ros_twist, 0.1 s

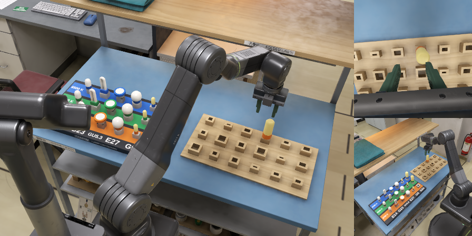R 648 -283 1022, 10 1 -99, -4 -100 -1, 47. Base. Camera -411 -335 1997, 66 25 -71, 36 -93 1

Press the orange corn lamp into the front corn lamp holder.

twist: {linear: {x: 0.024, y: -0.067, z: -0.046}, angular: {x: -0.01, y: -0.10, z: -0.03}}
gripper: {position: 0.047}
cmd_vel: {linear: {x: 0.000, y: 0.000}, angular: {z: 0.00}}
